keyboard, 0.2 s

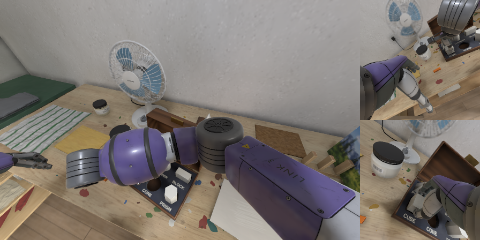R -161 467 239, 0 100 0, 51 0 86, 35, tips 14 22 124, 23 72 125, 7 72 125, -10 43 56. L -389 347 131, 0 100 0, -29 0 -96, 96, tips 15 12 123, 21 -106 124, 4 -106 125, -13 -107 122. Base. Head 0 43. Camera 671, 0 68 73, 100 0 0

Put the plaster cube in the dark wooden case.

R> f3 x15
